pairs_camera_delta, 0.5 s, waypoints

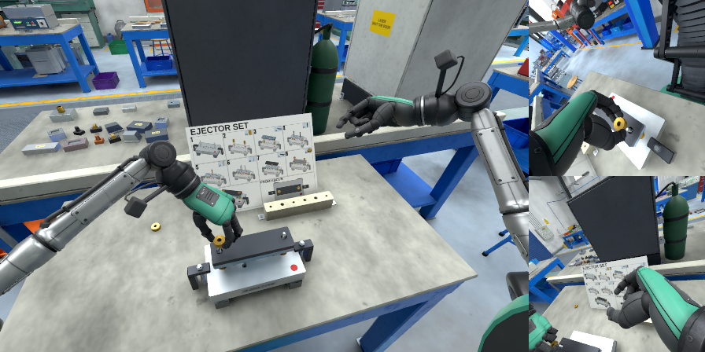R 185 -108 550, -83 51 23, -18 -64 75, 16, tips 15 25 124, 15 68 125, 6 44 74, -10 40 66, -22 39 60. L -102 140 539, -1 76 64, -97 -17 19, 20, tips 15 -30 124, 24 -65 125, 6 -65 125, -10 -43 56, -22 -42 51. Base. Head -15 39. Camera 638, 1 -76 -65

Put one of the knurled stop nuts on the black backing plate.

R: position x=+1 y=+0 z=+0 grip=-1 thumb thumb_x=+0 thumb_y=+0 thumb_z=+0 index index_x=-1 index_y=+0 index_z=+0 middle middle_x=+0 middle_y=+0 middle_z=+0 ring ring_x=+0 ring_y=+0 ring_z=+0 little little_x=+0 little_y=+0 little_z=+0 | L: position x=+0 y=+9 z=+7 rotation rx=+0.1 ry=+0.6 rz=+0.5 grip=-15 thumb thumb_x=+2 thumb_y=-16 thumb_z=-5 index index_x=-1 index_y=+9 index_z=-2 middle middle_x=+0 middle_y=+7 middle_z=-3 ring ring_x=+0 ring_y=+0 ring_z=+0 little little_x=+0 little_y=+0 little_z=+0 | head pan=+0.0 tilt=-0.1
